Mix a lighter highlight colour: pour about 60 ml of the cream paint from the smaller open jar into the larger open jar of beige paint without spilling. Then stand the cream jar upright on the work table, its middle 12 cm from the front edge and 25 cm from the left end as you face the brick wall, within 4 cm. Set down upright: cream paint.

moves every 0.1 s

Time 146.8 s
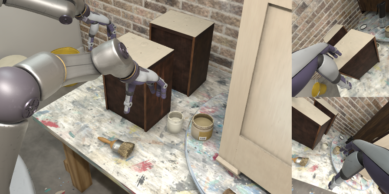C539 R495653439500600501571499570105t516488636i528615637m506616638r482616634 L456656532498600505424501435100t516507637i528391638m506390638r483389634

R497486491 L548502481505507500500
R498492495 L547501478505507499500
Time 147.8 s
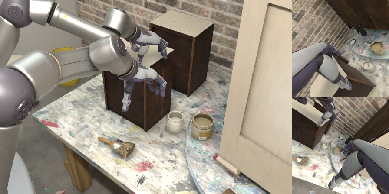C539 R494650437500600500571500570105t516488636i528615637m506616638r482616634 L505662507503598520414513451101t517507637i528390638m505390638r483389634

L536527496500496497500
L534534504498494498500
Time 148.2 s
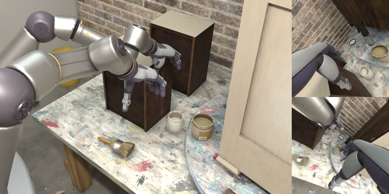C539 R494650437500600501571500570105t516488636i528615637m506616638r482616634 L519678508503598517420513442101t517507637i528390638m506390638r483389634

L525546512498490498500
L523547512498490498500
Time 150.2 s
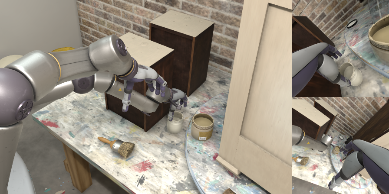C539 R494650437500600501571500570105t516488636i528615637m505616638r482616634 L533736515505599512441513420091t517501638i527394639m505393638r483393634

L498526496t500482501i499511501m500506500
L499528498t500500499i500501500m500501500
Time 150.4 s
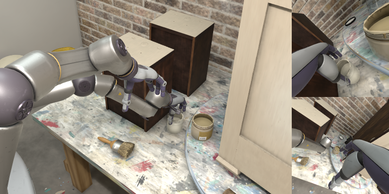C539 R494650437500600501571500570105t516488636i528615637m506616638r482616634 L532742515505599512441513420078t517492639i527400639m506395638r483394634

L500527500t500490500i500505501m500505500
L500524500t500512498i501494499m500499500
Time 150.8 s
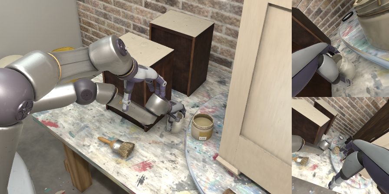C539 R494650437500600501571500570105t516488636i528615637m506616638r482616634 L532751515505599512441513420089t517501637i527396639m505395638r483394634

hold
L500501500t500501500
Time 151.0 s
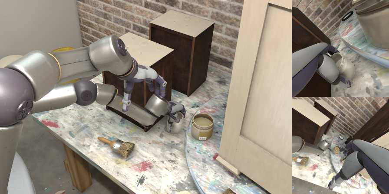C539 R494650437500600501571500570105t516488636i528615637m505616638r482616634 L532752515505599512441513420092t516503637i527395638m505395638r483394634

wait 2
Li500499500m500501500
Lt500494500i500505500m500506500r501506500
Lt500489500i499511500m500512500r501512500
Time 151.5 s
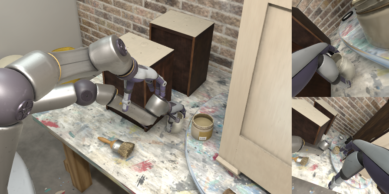C539 R494650437500600501571500570105t516488636i528615637m505616638r482616634 L532752515505599512441513420089t517502637i527395638m505396638r483395634

Lt500489500m500512500r501512500
Lt500490500i499510500m500512500r501512500
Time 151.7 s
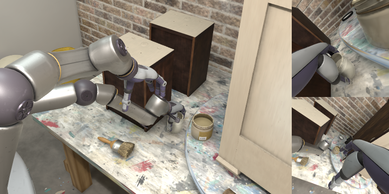C539 R494650437500600501571500570105t516488636i528615637m505616638r482616634 L532752515505599512441513420073t517494637i527404638m505404638r484404634

Lt500490500i499510500m500499500r501512500
Lt500502500i500505500m500498500r501511500
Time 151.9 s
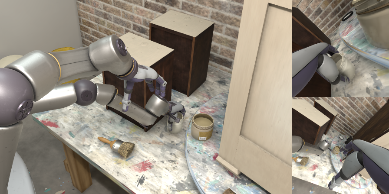C539 R494650437500600501571500570105t516488636i528615637m506616638r482616634 L532752515505599512441513420069t517492637i526407638m506406638r485411634

Lt500491500i500502500m500504499r500501500
Lt501480499i499508500m500508499r500496500
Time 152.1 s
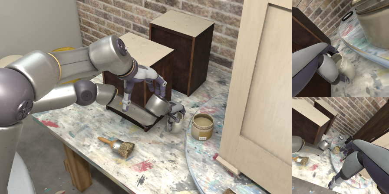C539 R494650437500600501571500570105t516488636i528615637m505616638r482616634 L532752515505599512441513420070t516493637i526408638m505405638r485415634

Lt502471497i499512499m500510499
Lt502474497i499514499
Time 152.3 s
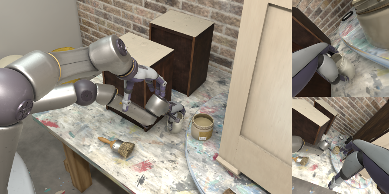C539 R494650437500600501571500570105t516488636i528615637m505616638r482616634 L532752515505599512441513420067t516490637i526407638m505406638r485411634

Lt502474496i499516498m500512498r500504499
hold
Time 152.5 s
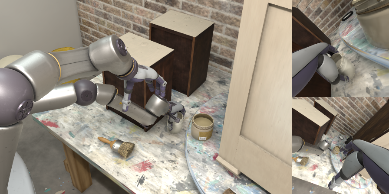C539 R494650437500600501571500570105t516488636i528615637m506616638r482616634 L532752515505599512441513420067t516490637i526408638m506406638r485413633

L500499500
L500496500i499514499r500501500
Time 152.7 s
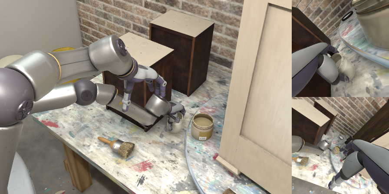C539 R494650437500600501571500570105t516488636i528615637m505616638r482616634 L532752515505599512441512420067t517491637i526408638m506407638r485414633

L500487500
L501476500
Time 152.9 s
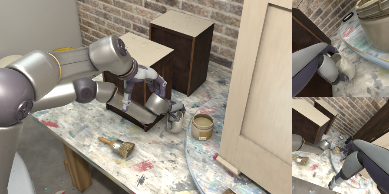C539 R494651437500600501571500570105t516488636i528615637m506616638r482616634 L532748515505599512441513420067t517491637i526408638m506407638r485414633

L502466500
L502460500501501501500
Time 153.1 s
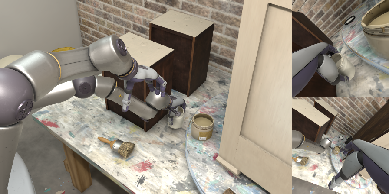C539 R494651437500600501571500570105t516488636i528615637m506616638r482616634 L533741515505599513441513420067t517491637i526408638m505407638r485414633

L503459500503504502500
L505466499505507502500
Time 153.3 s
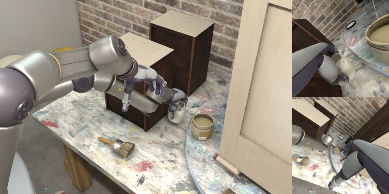C539 R494651437500600501571500570105t516488636i528615637m505616638r482616634 L533732515504599515438514423067t517491637i526408638m506407638r485414633

L509472499507510503500
L512476499510512505500
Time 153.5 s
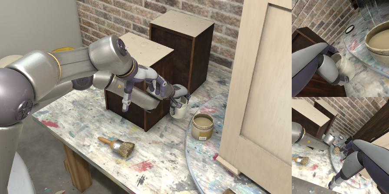C539 R494650437500600501571500570105t516488636i528615637m506616638r482616634 L536727515503598521431517429067t517491637i526408638m506407638r485414633

L513479499512513506500
L514480499512514505500
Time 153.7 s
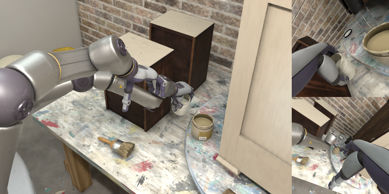C539 R494650437500600501571500570105t516488636i528615637m505616638r482616634 L538722515501596529424520438067t517491637i526408638m506407638r485414633

L514481499512513505500
L514482498513513505500
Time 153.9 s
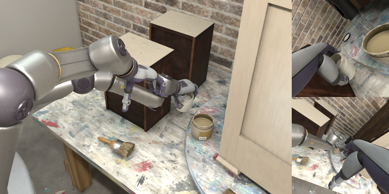C539 R494650437500600501571500570105t516488636i528615637m506616638r482616634 L541718515501593538417522448067t517491637i526408638m506407638r485414633

L514483495513513505500t501471496i499516498m500512498r500503500
L514484492513513505500
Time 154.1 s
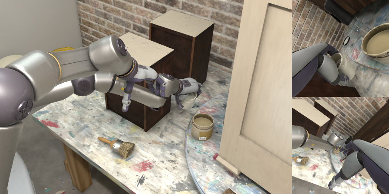C539 R494651437500600501571500570105t516488636i528615637m506616638r482616634 L544715514501589546412523459067t517491637i526408638m505407638r485415633

L516486487513514504500
L516489485513514504500
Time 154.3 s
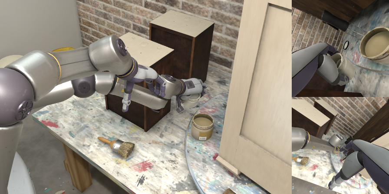C539 R494650437500600501571500570105t516488636i528615637m505616638r482616634 L548712512504584555407523471066t517491637i526408638m506407638r485415633

L516492482513514503500m500512498r500503500
L517494478513514503500
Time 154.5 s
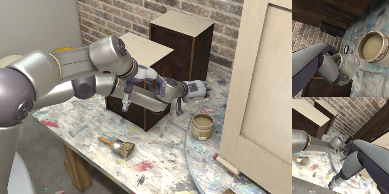C539 R494650437500600501571500570105t516488636i528615637m505616638r482616634 L552710508508578562404523483066t517491637i526409638m506407638r485416634

L515495477511513503500
L513497479509511502500
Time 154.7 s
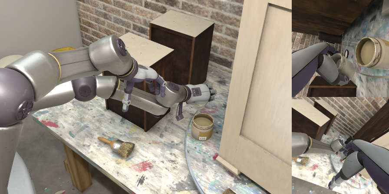C539 R494650437500600501571500570105t516488636i528615637m506616638r482616634 L555709503512573567403522494066t517491637i526409638m506407638r485416634

L509498487506507501500
L505499492504504501500
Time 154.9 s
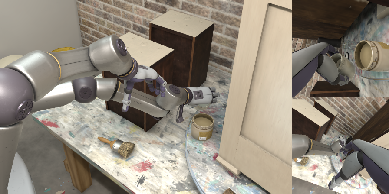C539 R494651437500600501571500570105t516488636i528615637m506616638r482616634 L557709501515570569402521499066t517491637i526409638m505407638r485416634

hold
L501499498500501500500
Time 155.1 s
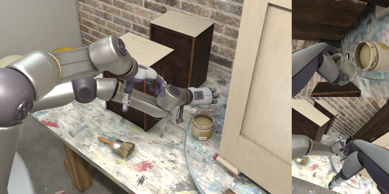C539 R494651437500600501571500570105t516488636i528615637m505616638r482616634 L557709500515570570402521501066t517491637i526409638m505407638r485416634

hold
L500499500
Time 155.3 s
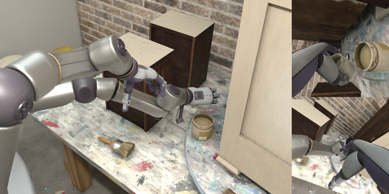C539 R494651437500600501571500570105t516488636i528615637m505616638r482616634 L557708500516570570402521501066t517491637i526409638m505407638r485416634

hold
hold
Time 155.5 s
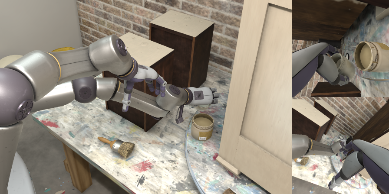C539 R494651437500600501571500570105t516488636i528615637m506616638r482616634 L557709500516570570402521501066t517491637i526409638m506407638r485416634

hold
hold
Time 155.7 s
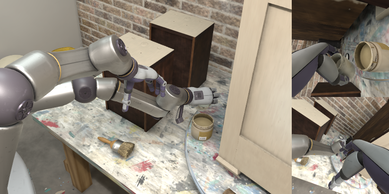C539 R494650437500600501571500570105t516488636i528615637m505616638r482616634 L557709500516570570402521501066t517491637i526409638m505407638r485416634

hold
hold
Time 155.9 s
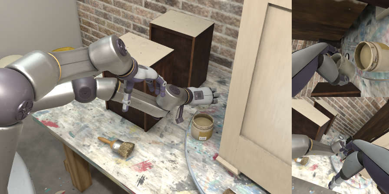C539 R494650437500600501571500570105t516488636i528615637m506616638r482616634 L557708500516570570402521501066t517491637i526409638m505407638r485416634

hold
L500500500502500500500
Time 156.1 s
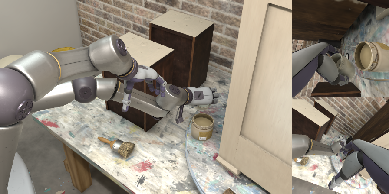C539 R494650437500600501571500570105t516488636i528615637m505616638r482616634 L557708500516570570402521501066t517491637i526409638m505407638r485416634

L500501500504500501500
L500502499507501501500
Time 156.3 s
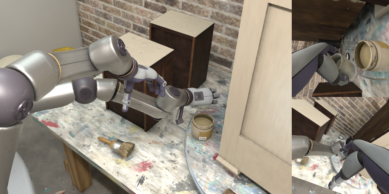C539 R494651437500600501571500570105t516488636i528615637m505616638r482616634 L557709500515567572402520502066t517491637i526409638m505407638r485416634

L500502498511501501500
L499503498513501501500
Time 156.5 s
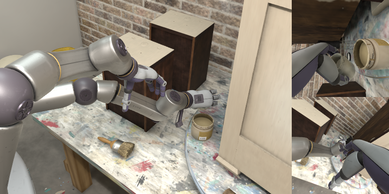C539 R494651437500600501571500570105t516488636i528615637m505616638r482616634 L557709500515561578402519505066t517491637i526409638m505407638r485416634

L500502497513501501500
L501501497513501501500
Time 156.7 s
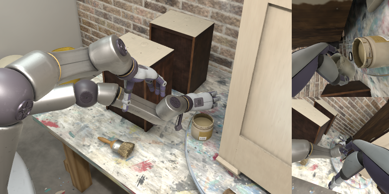C539 R494650437500600501571500570105t516488636i528615637m506616638r482616634 L557709500516553583402518507066t517491637i526409638m506407638r485416634

L501501496512501501500
L500500497511501500500
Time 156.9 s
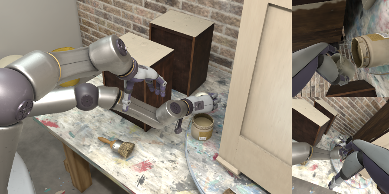C539 R494650437500600501571500570105t516488636i528615637m505616638r482616634 L557709499516546587402517510066t517491637i526409638m506407638r485416634

L500501497511501500500
L500502498511500499500
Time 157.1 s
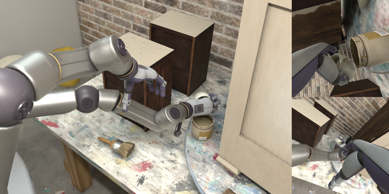C539 R494651437500600501571500570105t516488636i528615637m505616638r482616634 L557709499517538591402516511066t517491637i526409638m506407638r485416634

L500501498511500499500
L500501497510500499500
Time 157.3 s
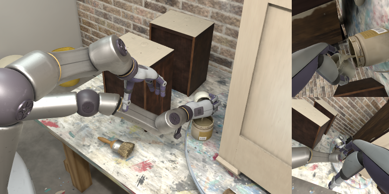C539 R494650437500600501571500570105t516488636i528615637m506616638r482616634 L557709499517531594402516513066t517491637i526409638m505407638r485416634

L500500498510500499500
L500500498509500500500
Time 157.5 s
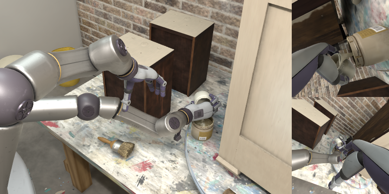C539 R494650437500600501571500570105t516488636i528615637m506616638r482616634 L558709498517524596402515514066t517491637i526409638m505407638r485416634

L499501498507500500500
L499500499505500499500
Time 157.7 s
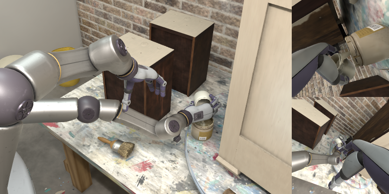C539 R494650437500600501571500570105t516488636i528615637m506616638r482616634 L557709498518519597402515515066t517491637i526409638m505407638r485416634

hold
hold
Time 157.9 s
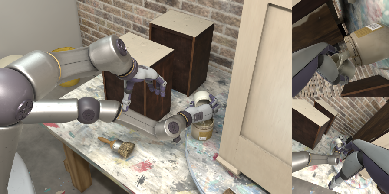C539 R494650437500600501571500570105t516488636i528615637m506616638r482616634 L557709498518518597402515515066t517491637i526409638m505407638r485416634

hold
hold
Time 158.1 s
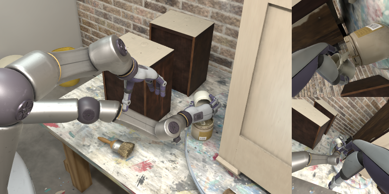C539 R494650437500600501571500570105t516488636i528615637m505616638r482616634 L557709498518518597402515515066t517491637i526409638m506407638r485416634

hold
hold
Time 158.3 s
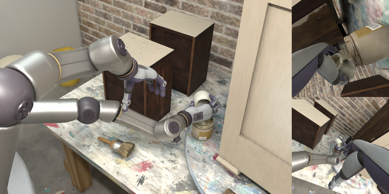C539 R494650437500600501571500570105t516488636i528615637m505616638r482616634 L557709498518518597402515515066t517491637i526409638m505407638r485416634

L501500500498500501500
L501499502493500501500
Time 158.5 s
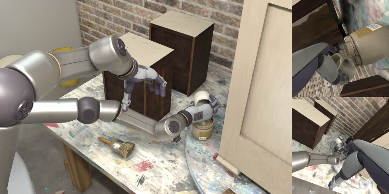C539 R494650437500600501571500570105t516488636i528615637m505616638r482616634 L557709498517521596402515515066t517491637i526409638m505407638r485416634

L501498503488500501500
L500498504484500501500
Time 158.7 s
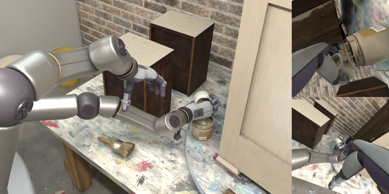C539 R494651437500600501571500570105t516488636i528615637m505616638r482616634 L558709499517531594402516513066t517491637i526409638m506407638r485416634

L500498503481500501500
L500496504481500501500
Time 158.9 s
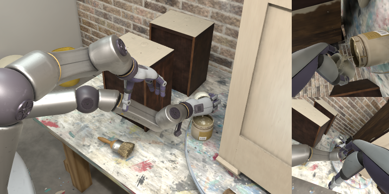C539 R494651437500600501571500570105t516488636i528615637m505616638r482616634 L557709499517544588402517510066t517491637i526409638m506407638r485416634

L500496505481500501500
L500497506481500502500
